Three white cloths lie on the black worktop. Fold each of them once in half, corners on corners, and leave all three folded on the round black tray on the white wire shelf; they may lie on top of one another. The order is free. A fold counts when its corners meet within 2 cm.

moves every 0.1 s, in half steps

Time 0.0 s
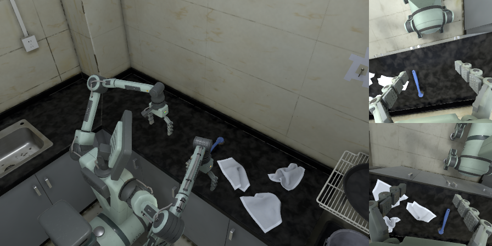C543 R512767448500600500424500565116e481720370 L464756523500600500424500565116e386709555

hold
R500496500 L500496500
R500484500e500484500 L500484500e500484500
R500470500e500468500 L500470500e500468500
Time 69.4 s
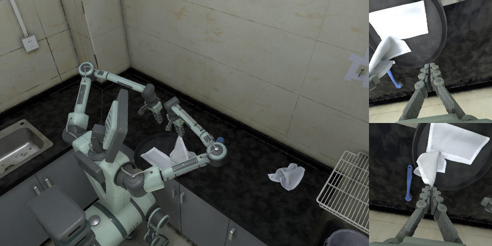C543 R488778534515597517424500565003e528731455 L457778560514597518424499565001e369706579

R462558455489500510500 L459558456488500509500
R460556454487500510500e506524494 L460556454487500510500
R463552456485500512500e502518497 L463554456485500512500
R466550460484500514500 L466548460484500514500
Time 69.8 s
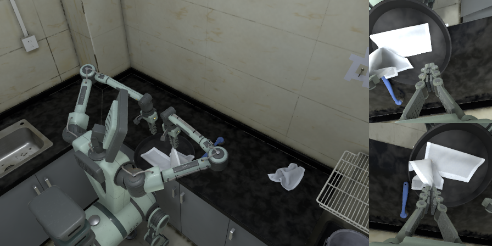C543 R479790524508599509424500565003e529736454 L448790551507599509424500565000e369711581

R480530479489500510500 L479528477489500510500
R494508494 L494508494
hold
hold
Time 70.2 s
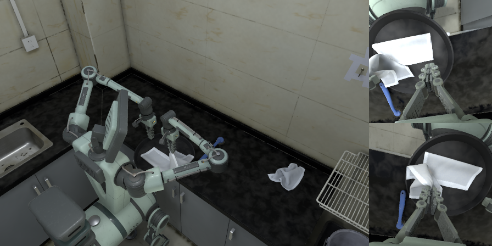C543 R477794521504600504424500565003e530738454 L446794548503600504424500565000e369713582

R500500500 L500500500
R500492500503498499500 L494500506
R503470502509496496500 L476498523498496499500
R506442506519492493500 L457496544498492499510
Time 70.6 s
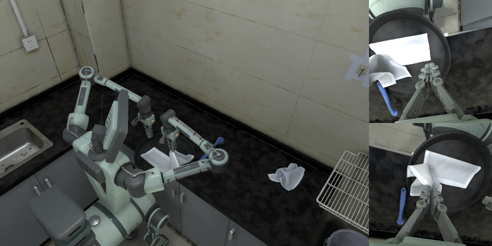C543 R477790521505599509422498563003e530737453 L442794551503600503422500563000e366714582

R506414509526488488500 L437494564498488499508
R509394508533486485500 L421492578497484498509e384524494
R511382509537484483500 L413492585497484498500e376528485
R512374512539484479500 L412490589497484498503e387536477
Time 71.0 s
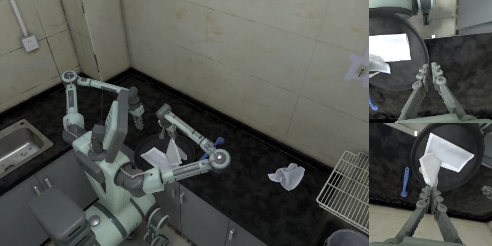C543 R479766523514592536415493553003e530728445 L425792569505600501416504554006e341720581

R510372513540484477500 L411492591497482501500e396542474
R501378522537482478500 L411492591497482501508e404542469
R476394539533476480500 L411492591497484501500e419538467
R446416561528472485500 L411492591497484501504e431536467
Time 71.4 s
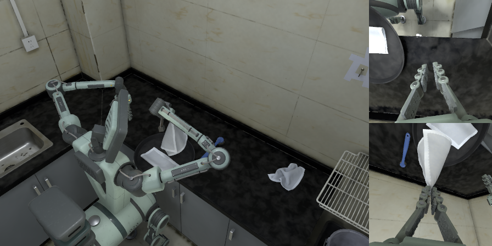C543 R477740530520576562407494536003e529719440 L405790588506600498410506543017e320729574

R422452574521470492500 L410492593497482501500e440536468
R406478581514470497500 L410492593498482499503e452532471
R399490584511470497500 L412492594497484501500e465522476
R399494584513472498500 L412490594497484501504
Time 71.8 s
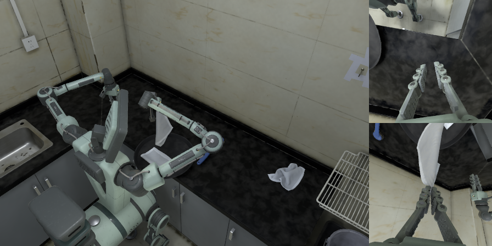C543 R456735548507569572401495514003e523715458 L385789609508600496405509530024e309736568

R399498581512474500500e459492585 L411490591497482501500
R397500580509474501500e453492584 L411490591497482501503
R395506576503476502500 L412490594497484501500
R394514573500478504500 L412492594497484501503
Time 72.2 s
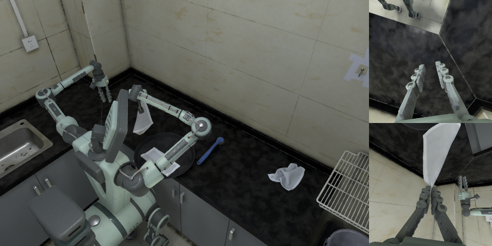C543 R433735565494566575400495496003e512713477 L366787628510599493402511518031e307738566

R393520571495482509500 L412490594497484501500
R393524568489484510500e431510577 L413490592496484502503
R391528567488484512500e423514575 L418490588498484503500
R392528565487484513500e421522571 L427492580499484502500
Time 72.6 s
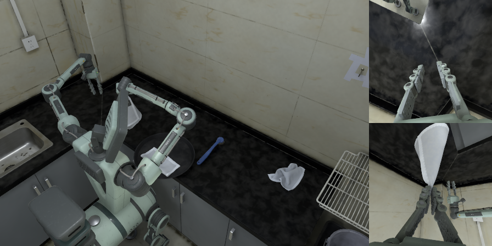C543 R410740579480570568402487485003e497715495 L347785647511599491401511505036e314734571

R392530565487484513500e417526566 L443494561499488502500
R392530565487484513500 L464494544501494503500
R392532565487484513500 L484496523
R402542560488486512500 L498498508502498501503
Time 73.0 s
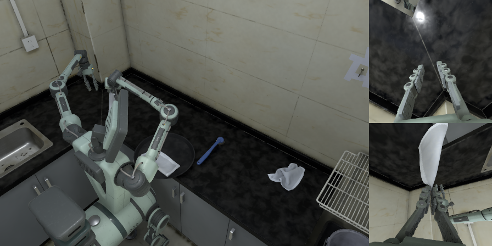C543 R386746594466575557406476475003e476721509 L340784655511599490401511501036e323732576

R437574546487488506500 L503498502502498501503
R478602529485492502500e469554521 L503498502502500501503
R520616513485498498500e505550508 L502498501500502500503
R548614499485504493500 L507502497500502500500
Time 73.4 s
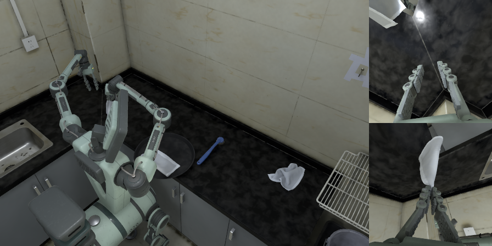C543 R384767599464581547407474474003e468731514 L340784655511599491401511501039e323732576

R560602490484510492500 L526506485502508501500
R566588489480516495500 L546510472503514502500
R571576487479524496500 L567516456506522501500
R576570488477528495500 L584522448506528501500e469506481
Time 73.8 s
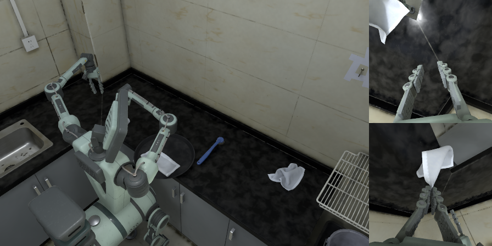C543 R399786596473588539404475492003e474739513 L352787647508599493401509514039e317734573

R577568486477530495500 L592524442506530501500
R578568487480532495500e524512491 L596526439505532503500
R576568488480532495500e522512490 L597526438503532502500
R576564488481532493500e520516491 L597526438503532502500
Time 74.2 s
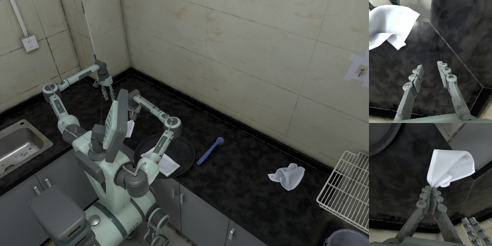C543 R416801593485594530404479518003e480743511 L373793634504600496407505537039e314734572

R576560488484534492500e519514493 L597526438503532502500
R577558486489536491500e521510492 L596528439503532502500
R571546487494538491500 L591524443503530502500
R564536488498536492500 L578520449503526502500
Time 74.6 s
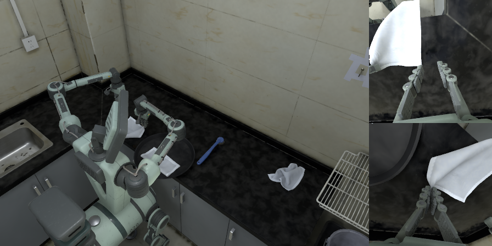C543 R432813591498597525412486546003e485746508 L393798621501600500419501558039e320733575

R551528489500530493500 L561516462502520501500e533482515
R537520493501522494500 L539512475500514500500e526484511
R517508496 L519506488e509498505
L505502496500502500500
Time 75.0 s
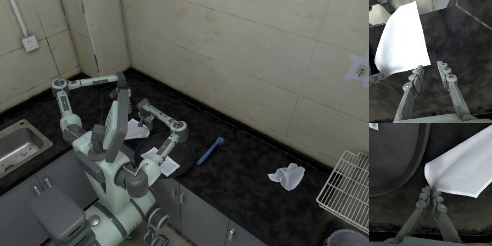C543 R439816589505596526418489557003e488746507 L400800616500600500424500565039e325731577

L499500502
hold
R500500500
hold
